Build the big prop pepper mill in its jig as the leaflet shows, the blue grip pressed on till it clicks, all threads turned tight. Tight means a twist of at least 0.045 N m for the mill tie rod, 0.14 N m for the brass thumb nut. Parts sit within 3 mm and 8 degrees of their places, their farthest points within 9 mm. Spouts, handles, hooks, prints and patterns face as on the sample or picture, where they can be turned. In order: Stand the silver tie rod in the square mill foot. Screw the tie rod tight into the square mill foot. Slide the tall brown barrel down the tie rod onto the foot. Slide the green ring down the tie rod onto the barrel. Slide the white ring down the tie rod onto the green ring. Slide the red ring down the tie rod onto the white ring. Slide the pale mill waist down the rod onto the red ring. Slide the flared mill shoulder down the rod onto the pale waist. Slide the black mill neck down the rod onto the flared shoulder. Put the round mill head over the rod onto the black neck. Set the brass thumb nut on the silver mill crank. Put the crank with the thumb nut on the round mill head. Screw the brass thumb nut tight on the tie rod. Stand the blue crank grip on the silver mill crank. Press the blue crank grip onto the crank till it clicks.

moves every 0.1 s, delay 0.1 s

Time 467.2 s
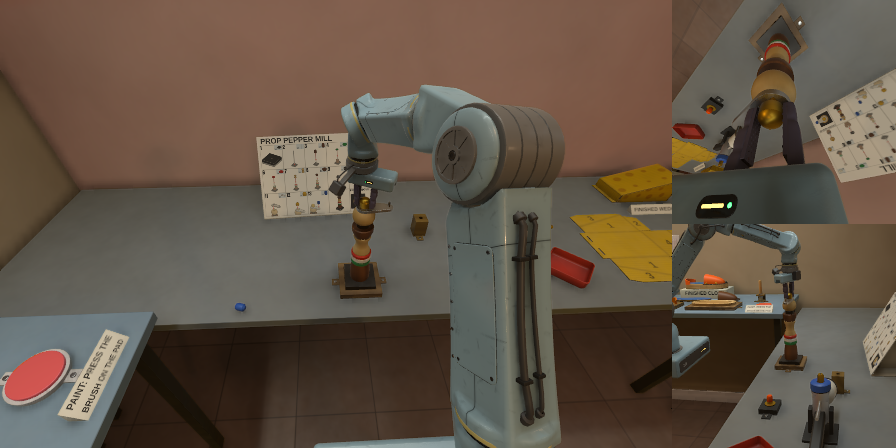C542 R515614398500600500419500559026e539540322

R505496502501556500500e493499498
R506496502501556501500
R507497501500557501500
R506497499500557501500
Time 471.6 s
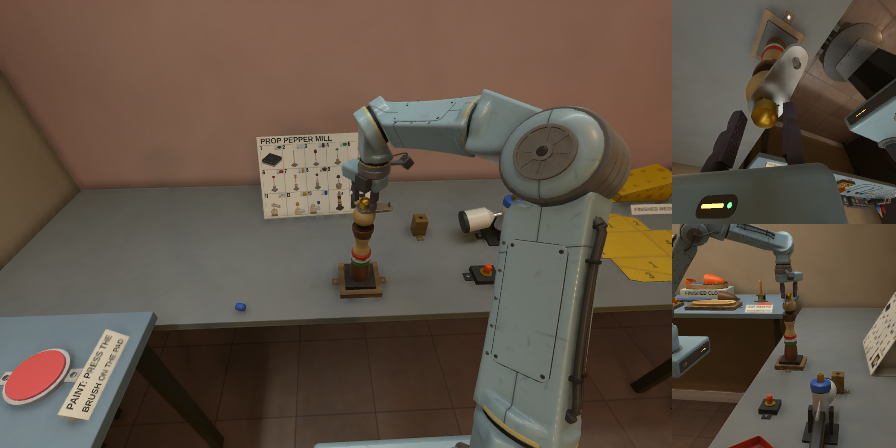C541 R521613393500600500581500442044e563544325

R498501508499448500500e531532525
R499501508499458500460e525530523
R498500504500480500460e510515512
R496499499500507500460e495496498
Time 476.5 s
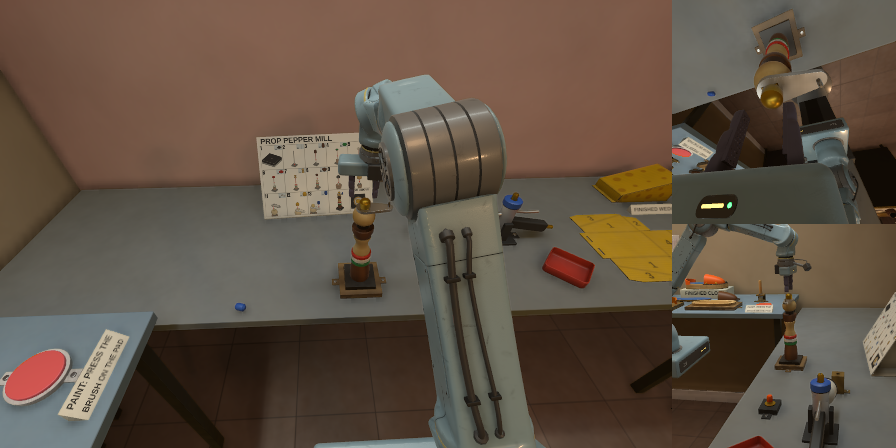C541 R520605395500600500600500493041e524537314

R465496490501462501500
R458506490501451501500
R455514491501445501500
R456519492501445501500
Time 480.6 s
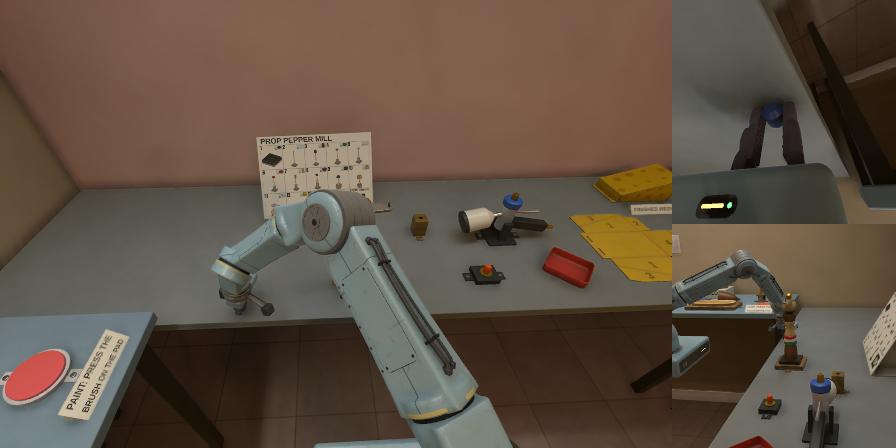C541 R434685369483598504476500403020e501581343

hold
R502490500499502500500
R506478499498505502500
R517467499495514507500
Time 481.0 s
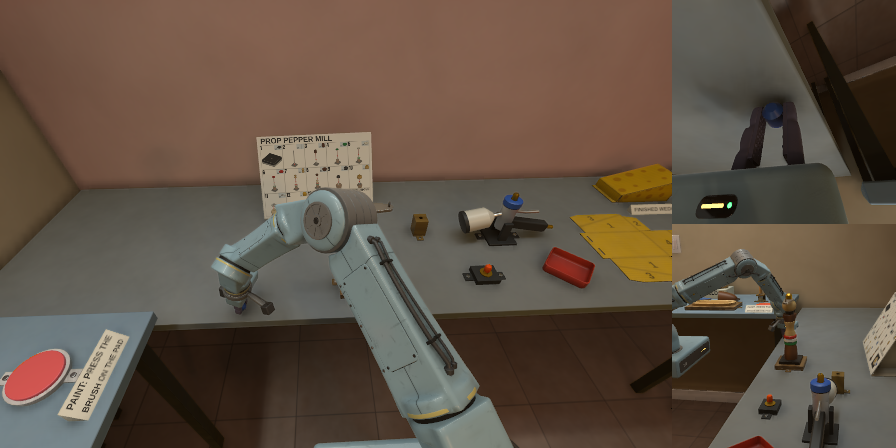C541 R435681368482598504473499404020e503577343

R526463498491523512500
R532462499487528513500
R534462498485528513500
R536463497484528513500
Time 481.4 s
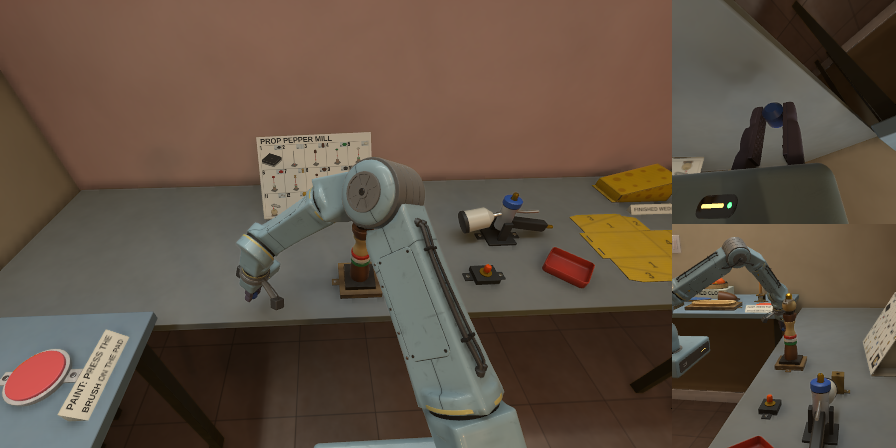C541 R448664368465594498441476423020e524564343

R537464497482528513500
R536464497480527512500
R537464497479526512500e566493495
R538464497478526511500e565497492
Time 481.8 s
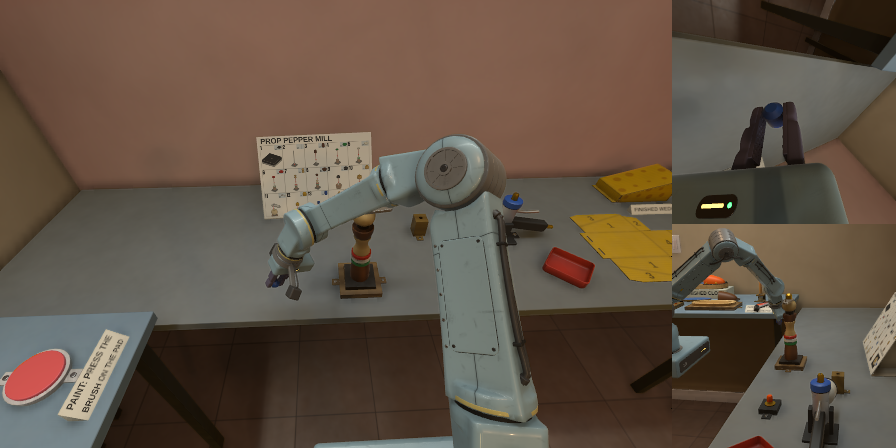C541 R463648367447584491424448461020e550558341

R538464498477525511500
R537465499475523510500
R538465500474522510500
R540465502472521510500
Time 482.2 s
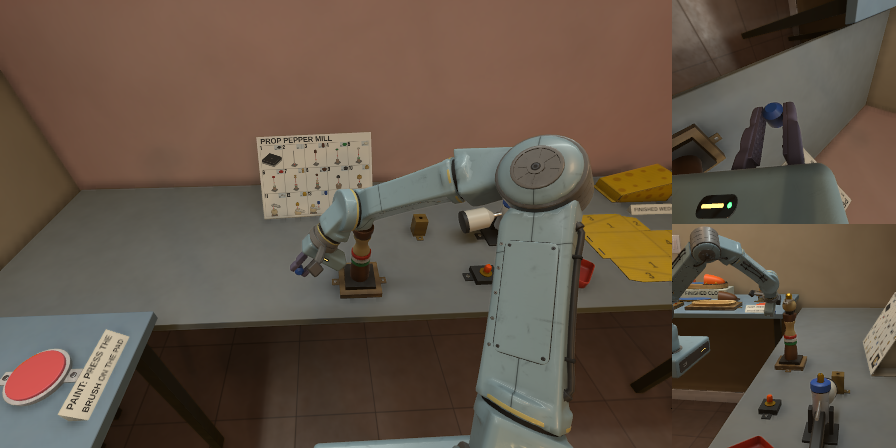C541 R480632366431571485428432511020e575557334

R540466503472520510500
R539468506471518509500
R541468509469517509500
R542470513469516508500e529508487
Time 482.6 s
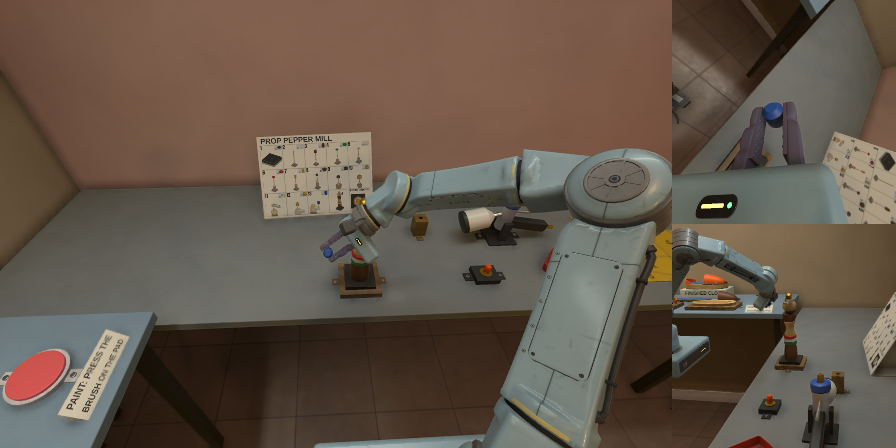C541 R498618369418553480446439558020e591558326

R542473517468514508500
R542476522467513508500
R540480526467511507500
R538484530467509507500
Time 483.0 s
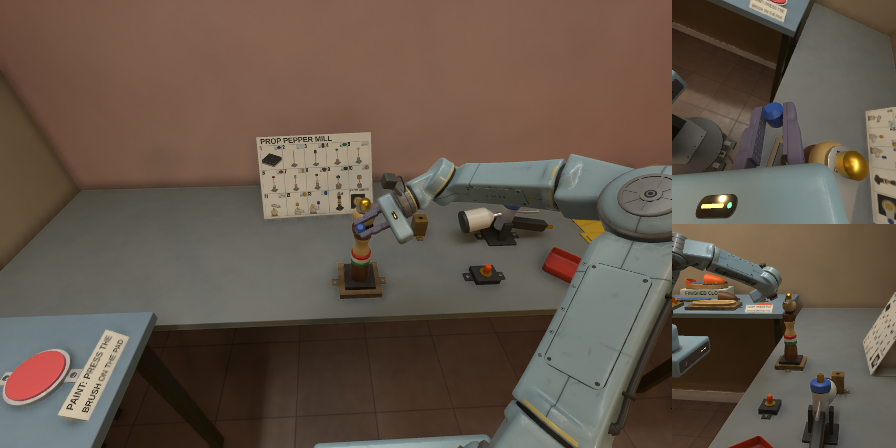C541 R516608377409533475465470589020e600562324

R534489531470507506500
R525494526478505505500
R514497518488502503500
R505499509495501501500
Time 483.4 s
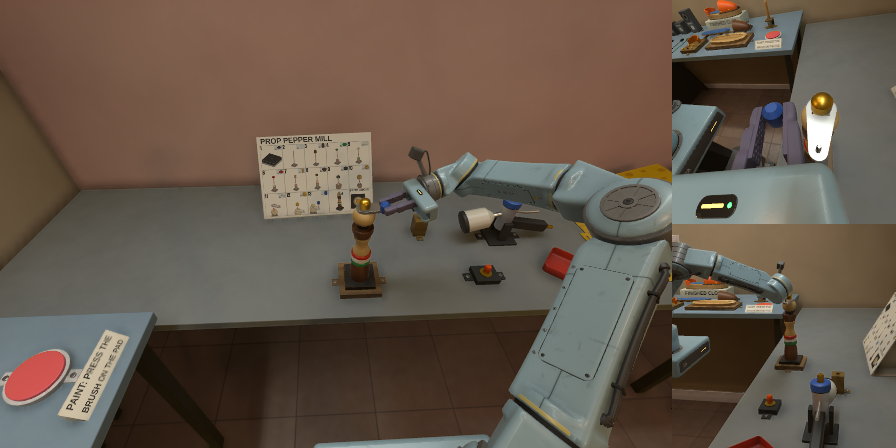C541 R527605388405518473473499596020e601569329

hold
hold
hold
hold
R503500509
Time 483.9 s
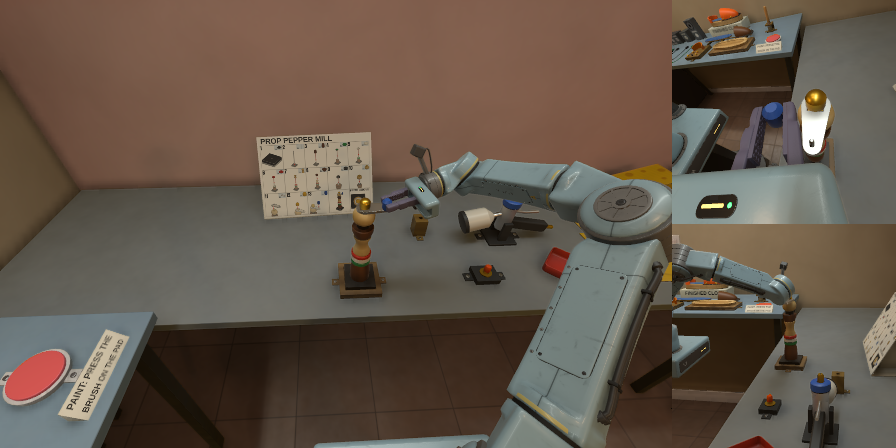C541 R527605388405518474473500596020e601569329

R506499518
R507500522
R506501520
R504505513e499514510
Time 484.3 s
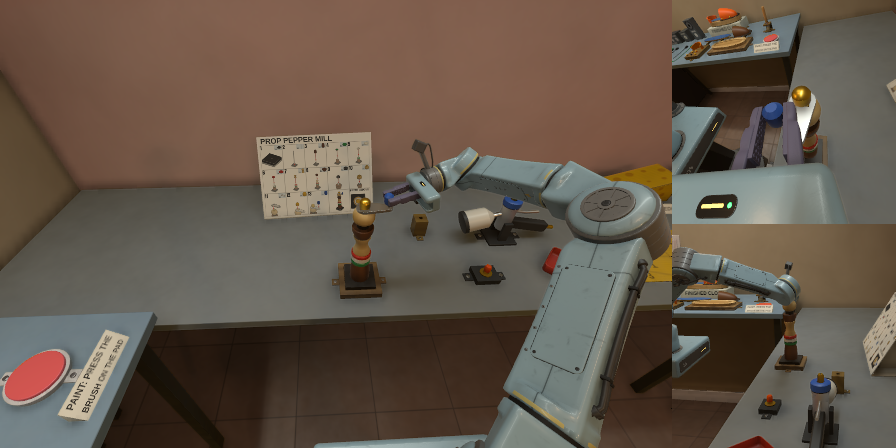C541 R530605396405518474473500596020e598574334

R502508506
R501508501
R499506500
hold
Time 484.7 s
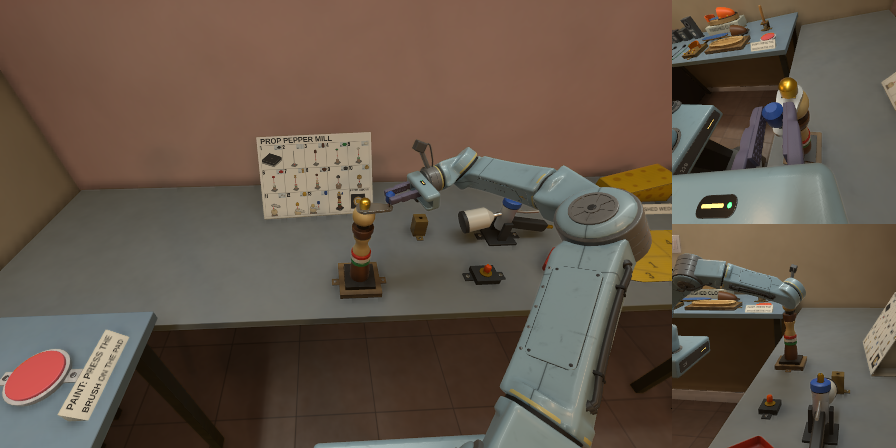C541 R530608398405518474473500596020e599577336

R500501500
hold
hold
R500503500
R500506500
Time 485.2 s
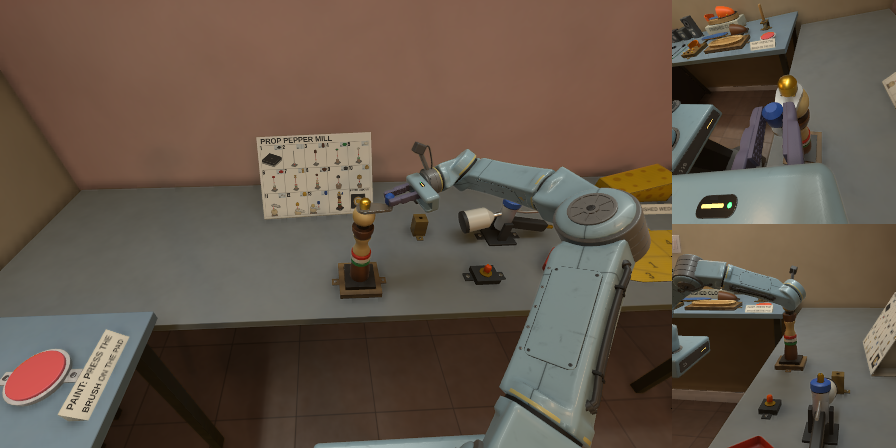C541 R530609398405518474473500596020e599578336

R500507500
R500506500
R500506500
R500508500
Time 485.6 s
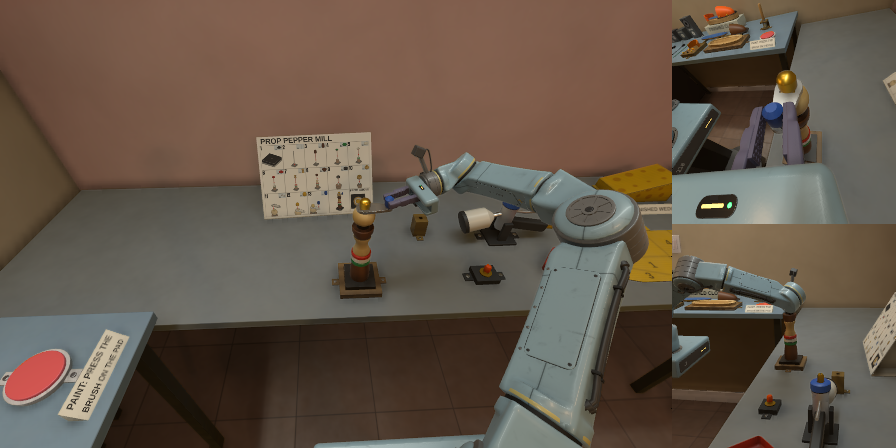C541 R530610398405517474473500596020e599579336

R500510500
R500510500
hold
R500505500
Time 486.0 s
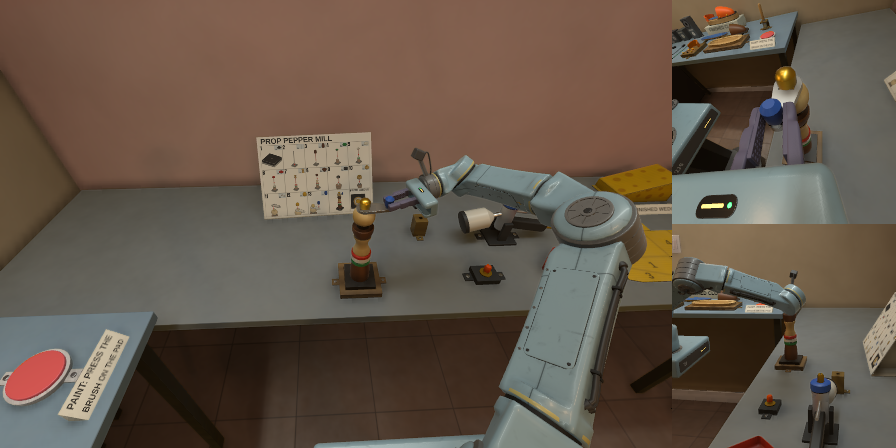C541 R530612398405517474473500596020e600580337

R500501500
R500498500
R500495500
R500493500
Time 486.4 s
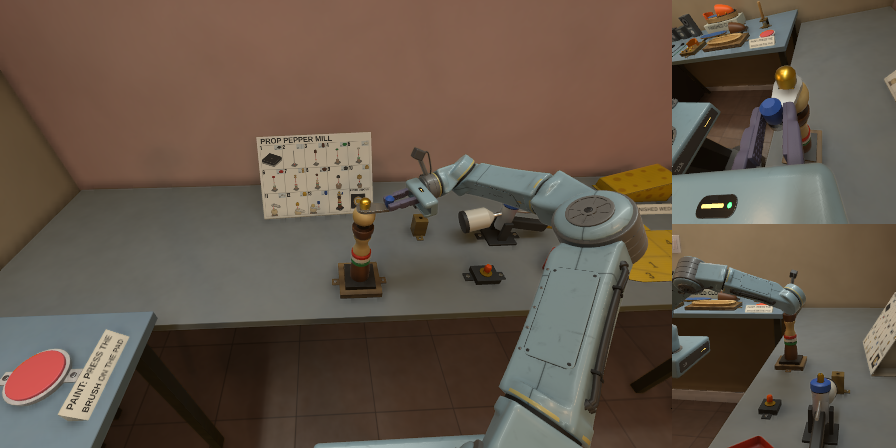C541 R530611398405518474473500596020e599578336

hold
hold
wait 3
R500501500
R500503500
